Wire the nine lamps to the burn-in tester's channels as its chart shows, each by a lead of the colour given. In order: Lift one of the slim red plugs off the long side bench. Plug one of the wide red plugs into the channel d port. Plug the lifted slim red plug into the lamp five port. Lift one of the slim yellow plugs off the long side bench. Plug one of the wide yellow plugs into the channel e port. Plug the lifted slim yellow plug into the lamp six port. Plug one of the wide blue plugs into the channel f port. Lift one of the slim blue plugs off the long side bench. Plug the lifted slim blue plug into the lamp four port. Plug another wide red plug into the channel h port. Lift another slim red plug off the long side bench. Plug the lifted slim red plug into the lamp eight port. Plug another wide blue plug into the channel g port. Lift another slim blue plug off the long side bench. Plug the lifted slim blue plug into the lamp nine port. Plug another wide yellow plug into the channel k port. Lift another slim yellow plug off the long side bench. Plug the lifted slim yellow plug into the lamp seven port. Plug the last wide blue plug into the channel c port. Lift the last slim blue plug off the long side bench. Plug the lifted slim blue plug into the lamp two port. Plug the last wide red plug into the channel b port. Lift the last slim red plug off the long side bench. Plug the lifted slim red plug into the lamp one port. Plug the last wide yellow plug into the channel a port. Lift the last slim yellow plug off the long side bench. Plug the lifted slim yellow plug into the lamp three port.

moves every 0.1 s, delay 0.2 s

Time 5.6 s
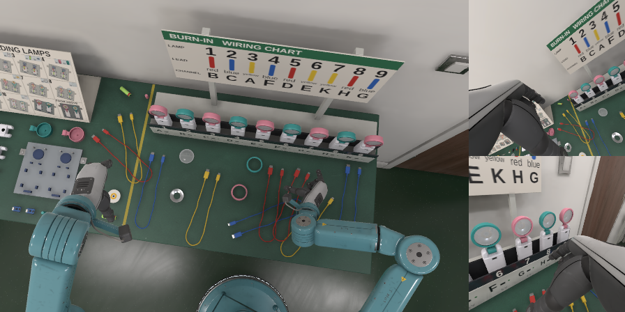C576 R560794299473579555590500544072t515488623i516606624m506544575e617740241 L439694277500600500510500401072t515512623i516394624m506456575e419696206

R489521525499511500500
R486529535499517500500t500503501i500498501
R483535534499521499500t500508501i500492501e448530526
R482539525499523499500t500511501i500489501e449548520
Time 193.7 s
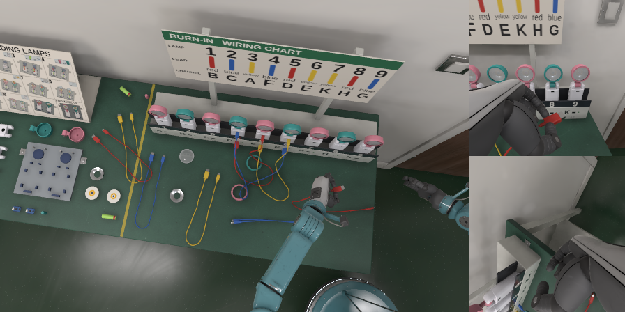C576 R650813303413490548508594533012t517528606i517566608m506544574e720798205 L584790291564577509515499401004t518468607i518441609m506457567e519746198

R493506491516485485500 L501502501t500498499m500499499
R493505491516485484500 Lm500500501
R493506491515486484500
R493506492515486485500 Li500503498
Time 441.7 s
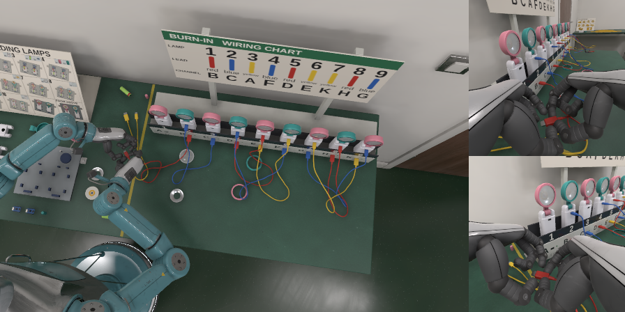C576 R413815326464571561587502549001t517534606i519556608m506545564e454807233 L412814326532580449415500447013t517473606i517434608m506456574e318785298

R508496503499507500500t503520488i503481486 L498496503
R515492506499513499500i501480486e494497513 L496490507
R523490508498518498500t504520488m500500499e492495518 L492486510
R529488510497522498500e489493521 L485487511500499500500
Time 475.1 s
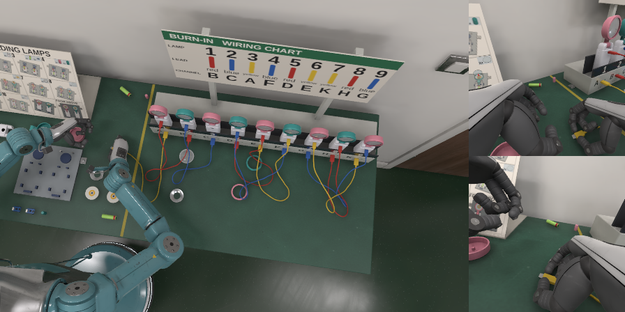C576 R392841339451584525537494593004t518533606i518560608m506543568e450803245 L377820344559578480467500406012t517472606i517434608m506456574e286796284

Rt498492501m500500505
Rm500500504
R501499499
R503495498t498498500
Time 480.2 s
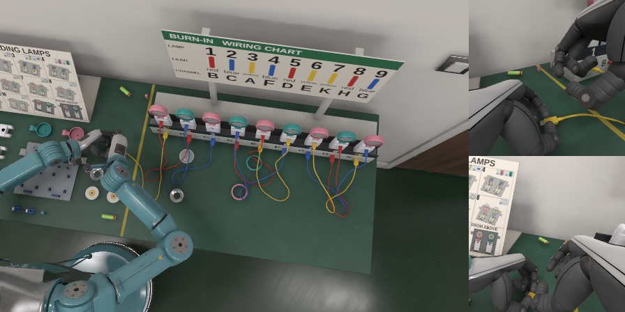C576 R397819337451584525537494593012t517528606i517566608m506543574e458794246 L393836339560578481469500405001t518466606i519443608m507456568e297795283

L500496500m500500501
hold
hold
R502495500500501502500 L499493503500503499500i500503499
R504489500501504504500 L499483506500506499500
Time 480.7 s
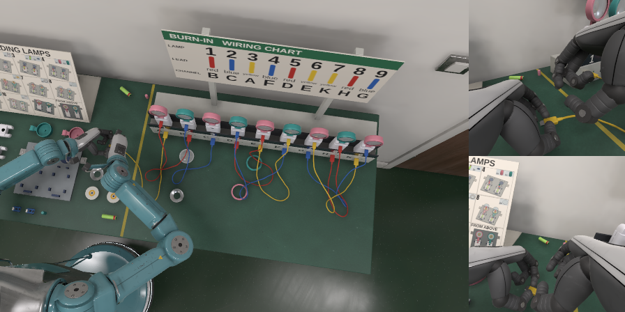C576 R397819337451584525537494593012t517528606i517566608m506543574e458793246 L393832339560578481469500405001t518466606i519443608m507456567e296794284

R507479500502509508500 L498470510500511499500m500500499
R508472500502512511500t500501500i500498500 L498462512501514499500
R507473502502512511500t500500499i500498499 L499465511501512498500i501503498
R504481503502510510500t500502499i501496498m500500498 L500476507500509498500m500500499
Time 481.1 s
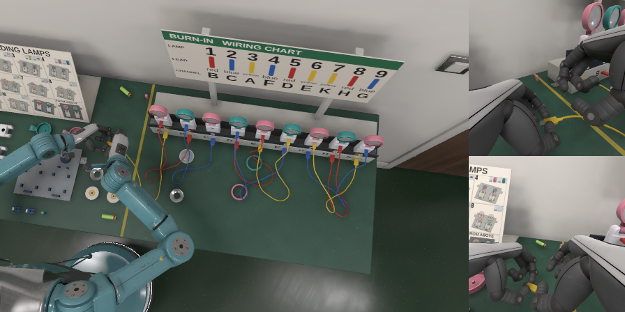C576 R399812337447579531545496589012t517528606i517566608m506543574e460793245 L393823341558577474458501409001t518466606i518443608m507456567e297787288

R498495504502506507500t500499500i500499499m500501500 L500488503500505499500
R494507505501503503500t500502500i500498500
R494511505i500501501m500500501
R496508504i500499500
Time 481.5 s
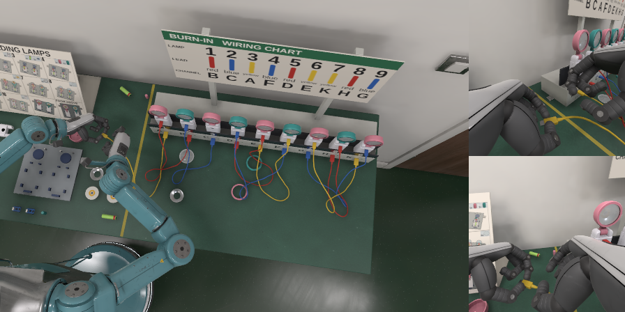C576 R399806338442571540556500583010t517529606i518563607m506544573e458796245 L392814344556576468448502415001t518466606i519443608m507456566e299783290

R498504501i500501500
hold
hold
hold
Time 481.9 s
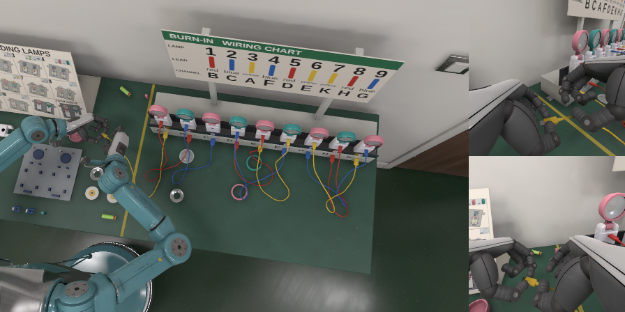C576 R398809340442571540557500583008t517531606i518563607m506543574e456797245 L392814344556576468448502415001t518466606i519443608m507456566e299783290

R498503502501501500500
R495506503501501501500
R492509504502500501500
R491510505
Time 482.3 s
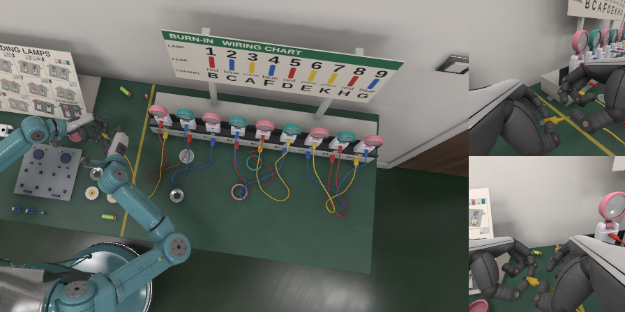C576 R397810340442570541557499582008t517531606i518564608m506543574e456797245 L392814344556576468448502414001t518466606i519443608m507456566e299783290

R491510505501500500500e493505503
R493508505e494503503
R495505504e496502502
R497504503
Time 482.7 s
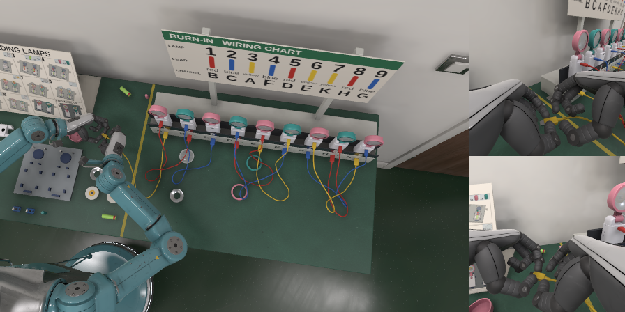C576 R394814342442569542557498582008t517531606i518564608m506543574e453800246 L392814344556576468448502414001t518466606i519443608m507456566e299783290

hold
Rt501499501
Rt501502501i500497500
Rt500504500i500495500
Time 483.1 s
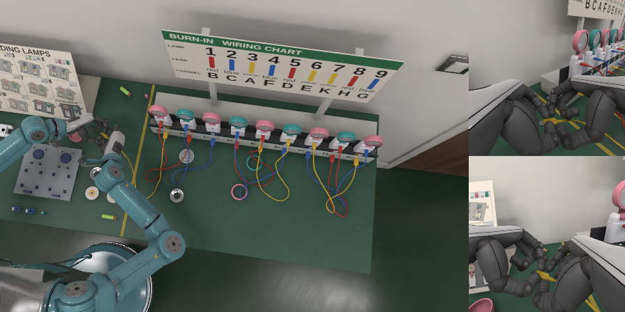C576 R393815343442569542557498582008t517531606i518564608m506543574e451801247 L392814344556576468448502414001t518466606i519443608m507456566e299782290

hold
Rt500503500i500495500
Rt501500500i501495500
Rt501497500i501495500
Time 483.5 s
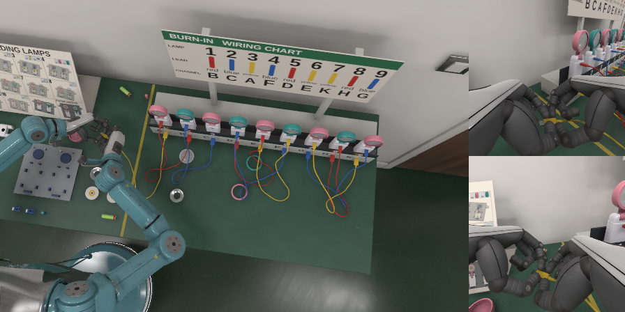C576 R393815343442569542557498582003t517534606i518559608m506543574e451801247 L392814344556576468448502414001t518466606i519443608m507456566e299782290

Rt500500499i500499499
Rt501505498i501497497m500500498
Rt501508496i501494495m500500497 Lt500497499i500504498m500500499
Ri501493496m500500497 Lt501498500i500503499
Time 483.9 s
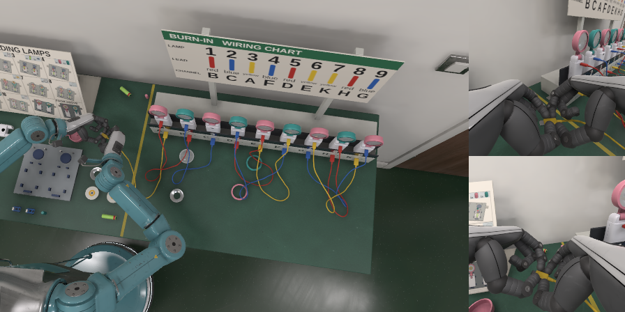C576 R393815343442569542557498582002t517533606i519557608m506543573e451801247 L392814344556576468448502414001t518466606i519443608m507456566e299782290

Rt501508497i501492496m500500497
Rm500500497 Lm500500501
Rm500500497
Rm500500497
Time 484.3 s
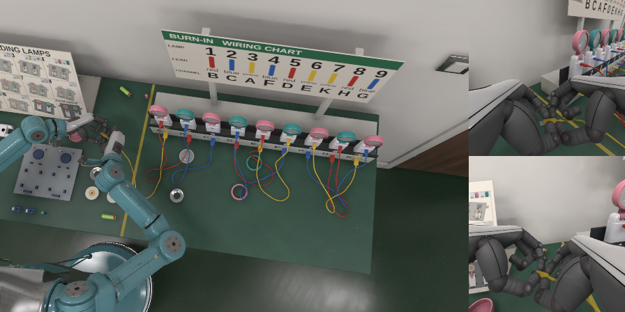C576 R393815343442569542557498582001t517535606i518557608m506543569e451801247 L392814344556576468448502414001t519466606i518443608m507456565e299782290

hold
Rm500500497 Li500502499
Lt500499500i500501500
Lt500501500i500499500
Rm500501498 Lt500502500
Lt500503501i500498500
Lt500503501i499497500
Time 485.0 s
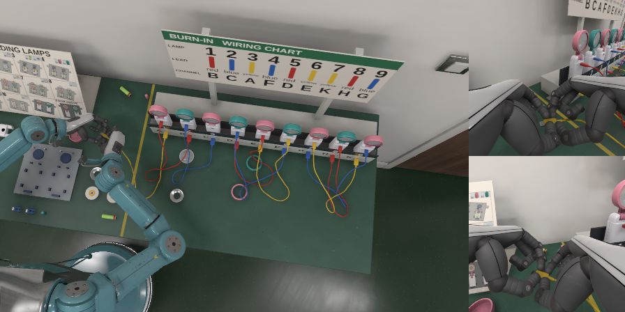C576 R393815343442569542557498582001t517535606i518557608m507544564e451801247 L392814344556576468448502414003t519467606i518443608m507456566e299782290

Lt500506501i499492500m500500501
Lt499508501i499491500m500500504
Lt499507501i499492500m500500506
Lt499505500i500498500m500500506
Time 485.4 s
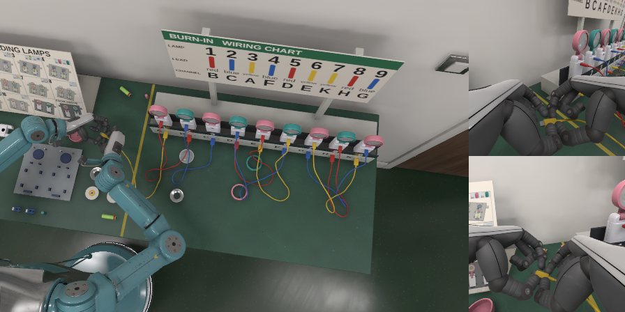C576 R393815343442569542557498582001t517535606i518557608m507545563e451801247 L392814344556576468448502414011t518472607i518436608m507456568e299782290

Lt499503500
Li500502500
Lt499500500
Lt500499499
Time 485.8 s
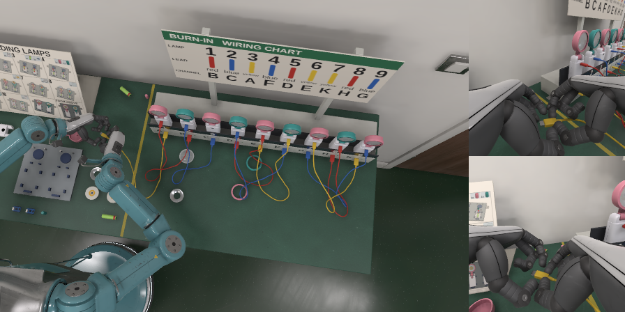C576 R393815343442569542557498582001t517535606i518557608m507545563e451801247 L392814344556576468448502415017t517476606i517434608m507456573e299782290

Lt500498499m500500501
R500499500
R503494499500502500500 L498497501t501498500
R507485498500503500500 L495494503
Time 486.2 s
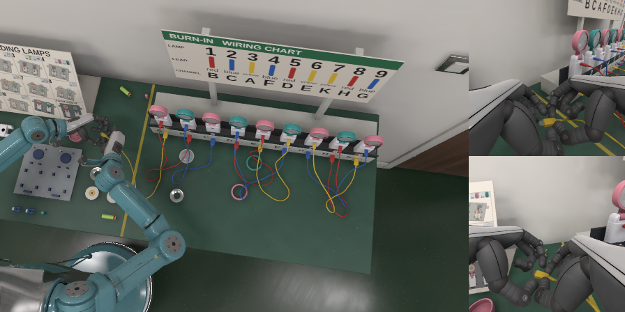C576 R393815343442569542557498582001t518535606i518557608m507545563e451801247 L392814344556576468448502414015t516475605i517434608m507456574e299782290

R514470497500505500500 L491488506t501498501
R521456496499508499500 L488484507
R525448495498509499500e512477512 L489485506
R526444495498510499500e512473515 L491489504t500499500
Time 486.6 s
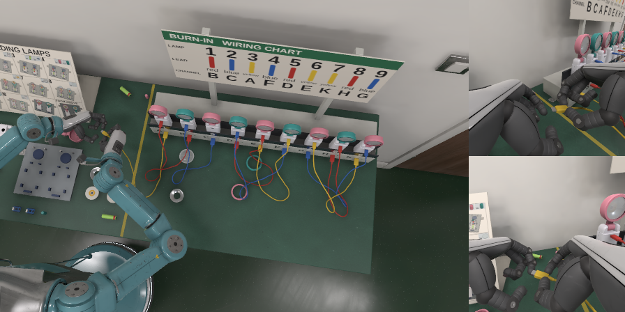C576 R398803342445570547563498577001t518535606i518557608m507545563e454797249 L389809346556576468448502414013t517473606i517434608m507456574e296781291

R527442495498510499500 L495494503
R527443495498510498500
R529447494498511498500
R533452494498512499500
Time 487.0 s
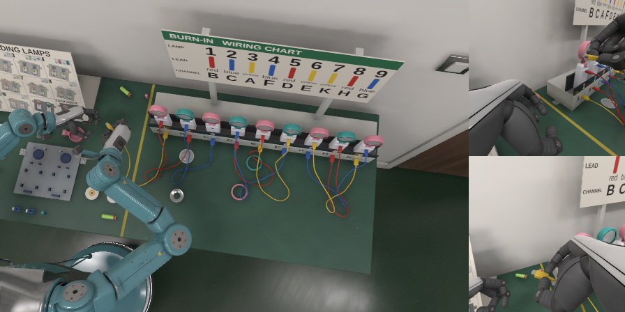C576 R410779340454572552574499567001t518535606i518557608m507545563e458786255 L387806347556576468448502414012t517472606i517434608m507456574e295779292

R541463493498515499500
R549475491498518498500e512478497
R556484490497521497500e515482491
R559490490497522497500e513486490
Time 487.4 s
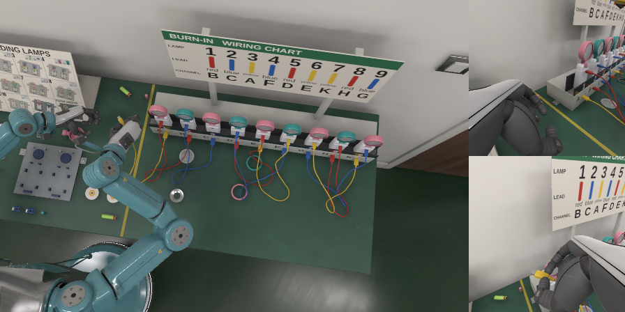C576 R428762337467574559587499549001t518535606i518557608m507545563e461776257 L387806347556576468448502414012t517472606i517434608m507456574e295779292

R558496490497522497500e512490489
R555503491497521497500e511493487
R548517492497519498500e511500483
R540532493498516498500
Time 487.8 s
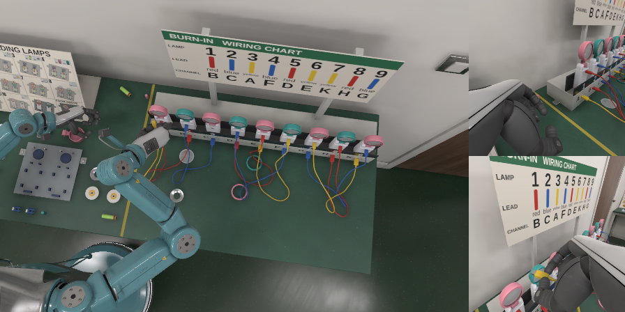C576 R454760333490578562598497520001t518535606i518557608m507545563e467771252 L387806347556576468448502414012t517472606i517434608m507456574e295779292

R534545494498513498500
R531552495498512498500
R530555495499512499500
R529555496499511499500e503512482
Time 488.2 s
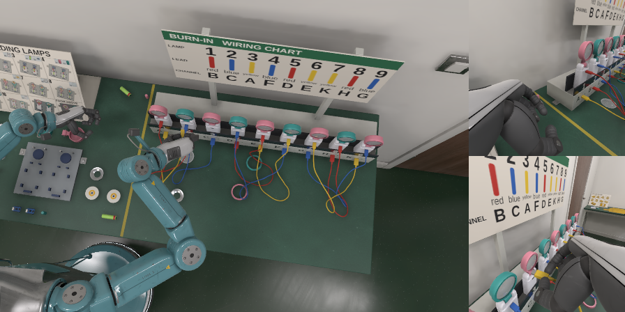C576 R468775330503579561600495501001t518535606i518557608m507545563e470774245 L387806347556576468448502414012t517472606i517434608m507456574e295779292

R527551498499510499500e501510488
R523544502499509499500
R516533509499506499500
R510521513499503499500
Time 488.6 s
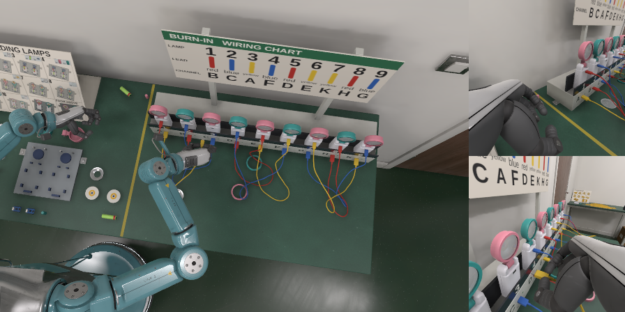C576 R482800329514580558599494484001t518535606i518557608m507545563e470781238 L387806347556576468448502414012t517472606i517434608m507456574e295780292

R505511512
R502505509
R500501505
hold
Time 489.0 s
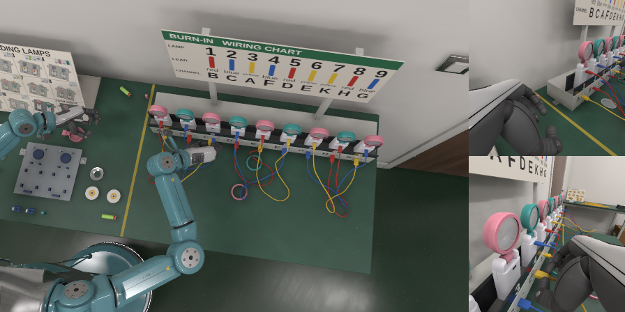C576 R485806334516581557598493481001t518535606i518557608m507545563e467784241 L387806347556576468448502414012t517472606i517434608m507456574e295780292

hold
R500500502t501509495i502490494
R501500506499500500500t501516491i503484490
R502500511498499500500t502518489i504482488
R502500514498498500500t502520488i504481487
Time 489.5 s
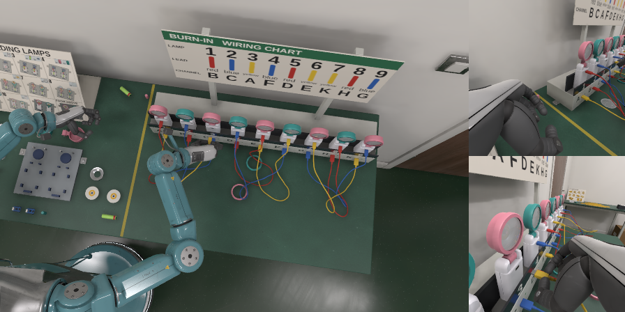C576 R485806334517581557598493481001t518535606i518557608m507545563e467784242 L387806347556576468448502414012t517472606i517434608m507456574e295780292

R501500511498499500500
R501500508
R501500504
R500500501500499500500
